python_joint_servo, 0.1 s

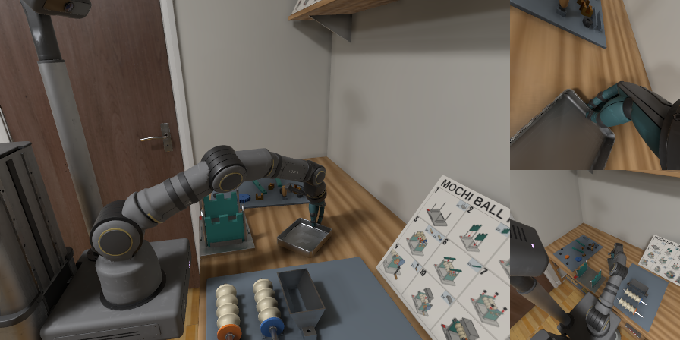R joints -6 60 29 59 -20 45 -17, 584 241 843, -18 -19 -97, 67 70 -26, 0, tips 14 38 103, 21 49 107, 5 49 107. Torso joints 522. Base. Camera 300 -601 1391, 10 93 -37, 99 -13 -5
arm.servo_j([-0.108, 1.056, 0.508, 1.025, -0.357, 0.793, -0.296])
arm.gripper.move(0.000)
arm.move_thumb(0.014, 0.038, 0.103)
arm.move_index(0.021, 0.049, 0.107)
arm.move_middle(0.005, 0.049, 0.107)
torso.move(0.522)
base.move(0.000, 0.000, 0.000)

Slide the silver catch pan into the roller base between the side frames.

arm.servo_j([-0.110, 1.043, 0.504, 1.036, -0.357, 0.793, -0.282])
arm.move_thumb(0.018, 0.057, 0.093)
arm.move_index(0.018, 0.038, 0.103)
arm.move_middle(0.005, 0.040, 0.104)
